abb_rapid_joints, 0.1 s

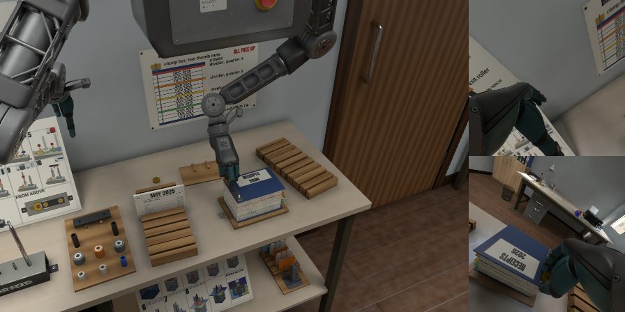R joints 26 25 -100 92 65 -69 -104, 86 -55 112, 0 1 -100, -100 7 0, 17, tips 14 30 124, 23 61 124, 7 64 125, -10 41 58. L joints -54 35 13 134 18 -45 22, 284 347 295, 0 0 -100, -100 0 0, 96, tips 15 12 123, 21 -106 124, 4 -106 125, -13 -107 122. Torso joints 681. Base. Camera -777 295 915, 73 -31 -61, -39 -92 0
T_ROB_R: MoveAbsJ [26.5,24.9,-99.6,92.5,64.7,-68.8,-103.8], vmax, fine, tool0;
T_ROB_R: g_MoveTo 17.3;
T_ROB_R: Set_thumb [14.4,30.1,124.1];
T_ROB_R: Set_index [23.0,60.6,124.4];
T_ROB_R: Set_middle [6.7,64.2,124.6];
T_ROB_R: Set_ring [-10.0,41.0,57.8];
T_ROB_L: MoveAbsJ [-53.9,34.6,13.3,134.4,18.3,-45.1,21.7], vmax, fine, tool0;
T_ROB_L: g_MoveTo 96.0;
T_ROB_L: Set_thumb [15.1,12.0,123.1];
T_ROB_L: Set_index [21.1,-105.7,124.2];
T_ROB_L: Set_middle [4.0,-106.2,125.3];
T_ROB_L: Set_ring [-12.5,-106.9,121.5];
Set_torso [680.6];
Set_base [0.0,0.0,0.0];

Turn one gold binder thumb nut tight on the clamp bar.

T_ROB_R: MoveAbsJ [19.2,33.7,-91.9,97.7,61.7,-54.0,-86.1], vmax, fine, tool0;
T_ROB_R: g_MoveTo 2.2;
T_ROB_R: Set_thumb [14.9,38.6,121.9];
T_ROB_R: Set_index [23.0,58.6,123.4];
T_ROB_R: Set_middle [6.3,59.5,123.5];
T_ROB_R: Set_ring [-10.0,42.0,55.8];
T_ROB_L: MoveAbsJ [-53.9,34.7,13.4,134.5,18.3,-45.2,21.7], vmax, fine, tool0;
